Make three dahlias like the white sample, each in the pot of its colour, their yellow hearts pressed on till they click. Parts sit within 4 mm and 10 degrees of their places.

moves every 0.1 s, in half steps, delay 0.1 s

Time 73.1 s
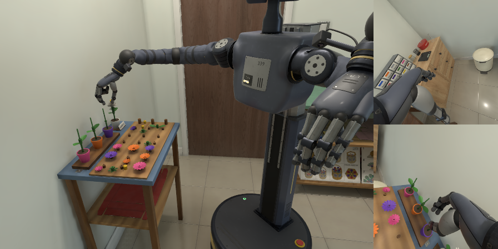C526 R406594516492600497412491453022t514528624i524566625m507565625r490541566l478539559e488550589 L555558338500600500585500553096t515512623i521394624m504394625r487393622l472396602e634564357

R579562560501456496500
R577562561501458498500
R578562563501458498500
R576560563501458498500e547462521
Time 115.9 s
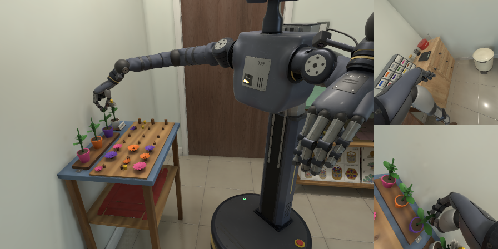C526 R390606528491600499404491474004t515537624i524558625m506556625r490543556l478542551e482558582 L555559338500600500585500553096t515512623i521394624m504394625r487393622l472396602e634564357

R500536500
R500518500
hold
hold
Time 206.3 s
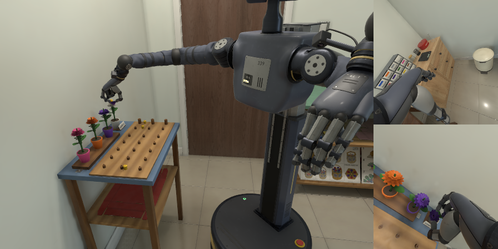C526 R396600534503600503401503516017t517524607i517568608m506544564r490542557l478542552e481558581 L555559338500600500585500553096t515512623i521394624m504394625r487393622l472396602e634564357

R456486474494502510500
R478494487497500505500
R493498496
R500500500
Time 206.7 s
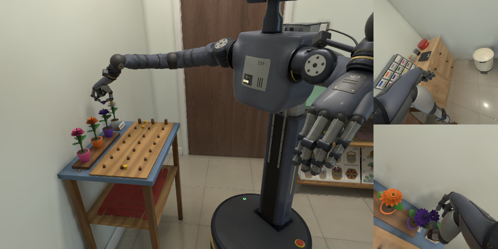C526 R390598530499600501401499517017t517524607i517568608m506544564r490542557l478542552e477560576 L555559338500600500585500553096t515512623i521394624m504394625r487393622l472396602e634564357

R502500500500500502500
hold
hold
hold
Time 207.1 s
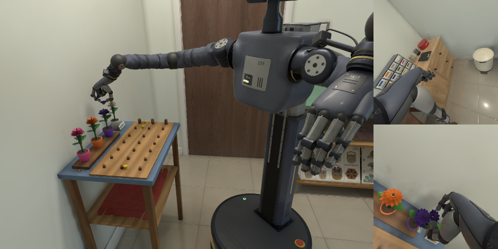C526 R390598530498600501401498517017t517524607i517568608m506544564r490542557l478542552e478560577 L555559338500600500585500553096t515512623i521394624m504394625r487393622l472396602e634564357

R498504492500494500500e495494497
R496508484502488500500
R496512484502488500500
R497516486501490498500
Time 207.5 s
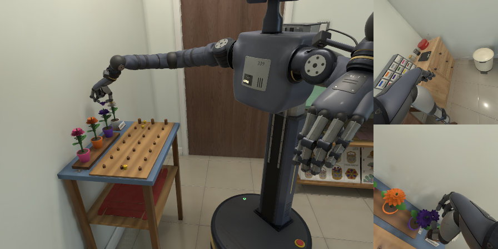C526 R389600528499600502401498511017t517524607i517568608m506544564r490542557l478542552e477560576 L555559338500600500585500553096t515512623i521394624m504394625r487393622l472396602e634564357

R498518492t499502498r500501500
R500516498500498500500
R500516502
R501516504
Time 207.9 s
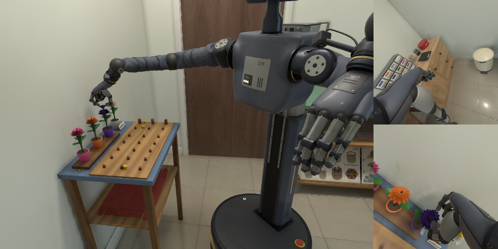C526 R389604527499600502400499508017t517524607i517568608m506544564r490542558l478542552e477561575 L555559338500600500585500553096t515512623i521394624m504394625r487393622l472396602e634564357

R499518504
R498516507
R499510504
hold
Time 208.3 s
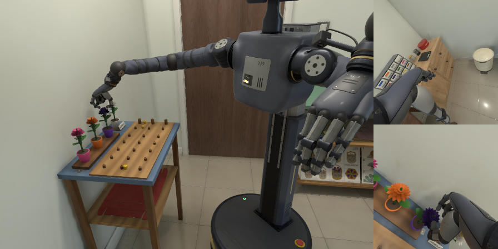C526 R389607528499600502400499508017t517524607i517568608m506544564r490542558l478542552e477562576 L555559338500600500585500553096t515512623i521394624m504394625r487393622l472396602e634564357

hold
hold
Rt499501499i500497499
Rt499500500i500499500
Rt500498500i500502500
